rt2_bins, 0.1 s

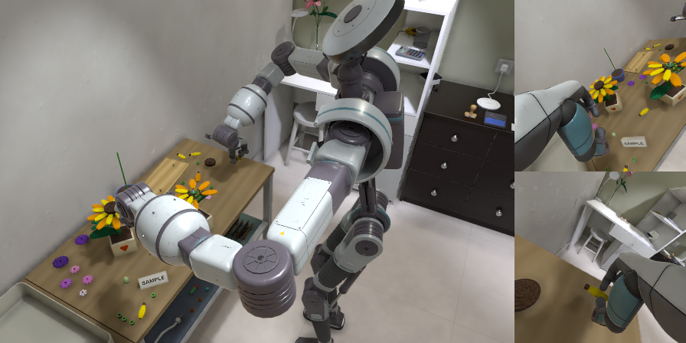R 540 -302 43, -1 -3 -100, -25 -97 3, 6, tips 25 38 133, 26 75 136, 9 54 88. L 602 439 303, 0 0 -100, -87 49 0, 14, tips 24 -34 133, 26 -82 135, 9 -54 93. Base. Camera -27 1146 1271, 24 -73 -64, -95 -31 0

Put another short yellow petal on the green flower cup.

0 128 132 134 128 128 132 246 128 128 128 128 128 128 128 128 128 128 128 128 128 128 128 225 128 128 128 128 128 128 128 128 128 128 128 128
